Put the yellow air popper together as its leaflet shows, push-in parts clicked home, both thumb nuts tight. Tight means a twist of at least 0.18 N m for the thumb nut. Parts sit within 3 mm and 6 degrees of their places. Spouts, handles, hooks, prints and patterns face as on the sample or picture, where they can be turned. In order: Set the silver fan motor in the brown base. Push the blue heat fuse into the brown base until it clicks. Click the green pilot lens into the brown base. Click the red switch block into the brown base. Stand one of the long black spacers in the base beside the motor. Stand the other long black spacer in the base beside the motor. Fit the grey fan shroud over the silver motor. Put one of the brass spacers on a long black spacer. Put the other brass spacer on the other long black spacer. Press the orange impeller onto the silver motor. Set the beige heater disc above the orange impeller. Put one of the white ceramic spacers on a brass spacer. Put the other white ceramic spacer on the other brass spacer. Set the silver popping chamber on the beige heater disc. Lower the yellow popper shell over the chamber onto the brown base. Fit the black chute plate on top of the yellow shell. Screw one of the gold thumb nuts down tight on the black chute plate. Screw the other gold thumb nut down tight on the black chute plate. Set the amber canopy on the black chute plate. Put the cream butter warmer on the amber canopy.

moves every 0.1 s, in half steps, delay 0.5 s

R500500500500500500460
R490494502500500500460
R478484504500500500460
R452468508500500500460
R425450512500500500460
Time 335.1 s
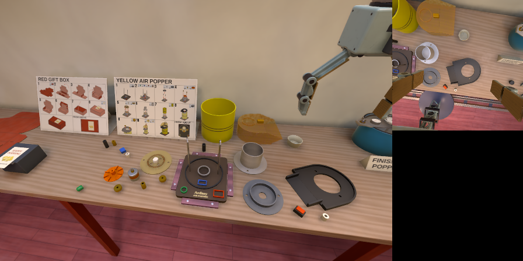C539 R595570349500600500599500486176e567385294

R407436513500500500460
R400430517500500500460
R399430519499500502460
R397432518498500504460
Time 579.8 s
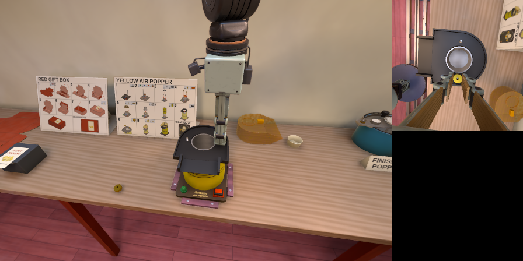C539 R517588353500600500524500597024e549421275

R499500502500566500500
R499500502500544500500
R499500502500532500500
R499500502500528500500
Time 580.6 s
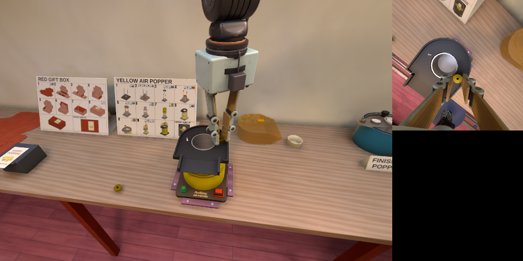C539 R517588353500600500593500536024e549421275

R499500502500542500500
R499500502500562500500
R499500502500578500500
R499500502500582500500
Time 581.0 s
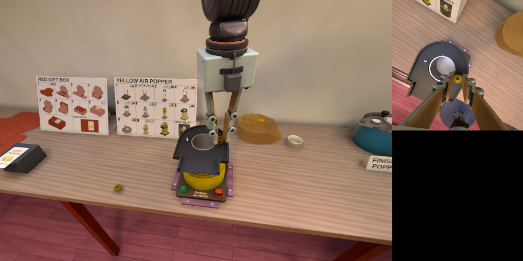C539 R517588353500600500599500513024e549421275

R499500502500582500500
R499500502500582500500
R499500502500584500500
R499500502500584500500
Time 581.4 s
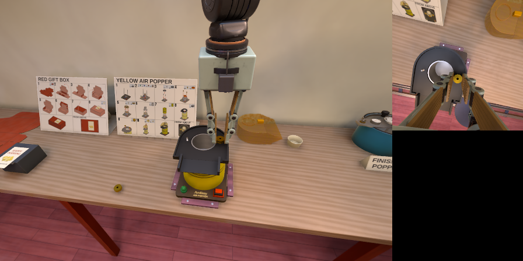C539 R517588353500600500598500479024e549421275

R499500502500582500500
R499500502500582500500
R499500502500582500500
R500500500500584500500
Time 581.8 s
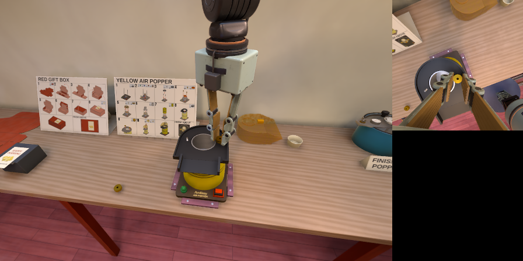C539 R517588353500600500568500427024e549421275

R500500500500584500500
R500500500500582500500
R500500500500580500500
R500500500500582500500
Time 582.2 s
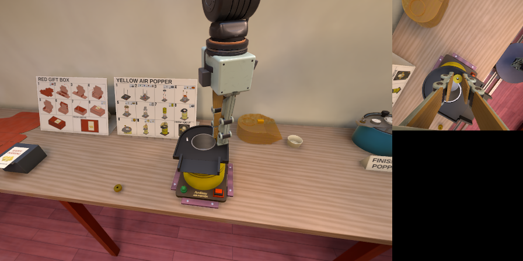C539 R517588353500600500506500400024e549421275

R500500500500568500500
R500500500500534500500
hold
hold
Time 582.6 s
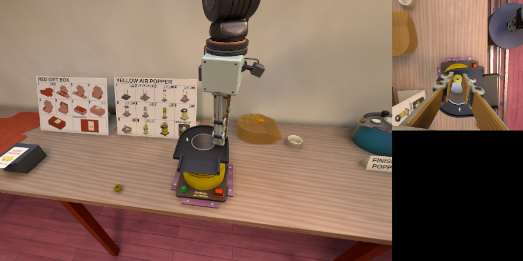C539 R517588353500600500453500412024e549421275

R500500500500500500510
R500500500500500500509
hold
hold
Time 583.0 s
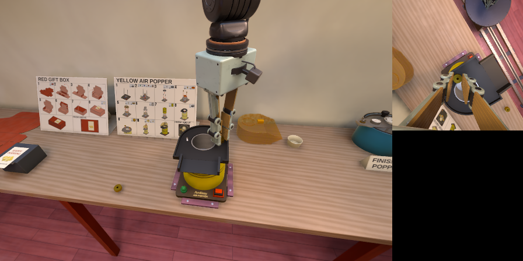C539 R517588353500600500423500436024e549421275

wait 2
R500500500500496500500
R500500500500468500500
R500500500500438500500
R500500500500422500500
R500500500500418500500
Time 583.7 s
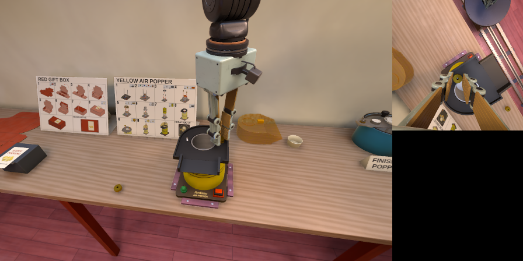C539 R517588353500600500424500436033e549421275

R500500500500418500500
R500500500500418500500
R500500500500418500500
R500500500500418500500
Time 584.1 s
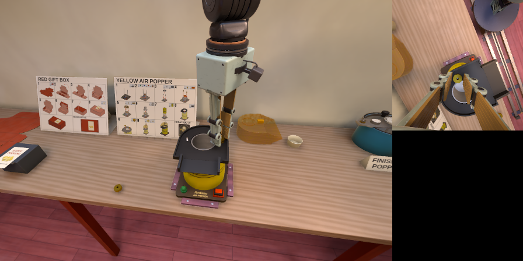C539 R517588353500600500447500415034e549421275

R500500500500418500500
R500500500500420500500
R500500500500420500500
R500500500500418500500
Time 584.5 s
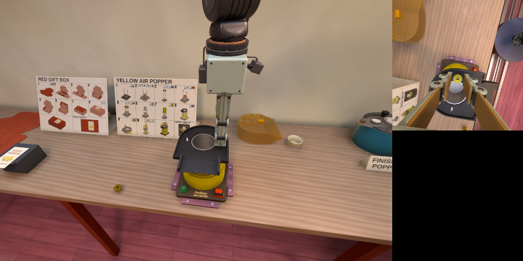C539 R517588353500600500513500401034e549421275

R500500500500418500500
R500500500500420500500
R500500500500418500500
R500500500500418500500
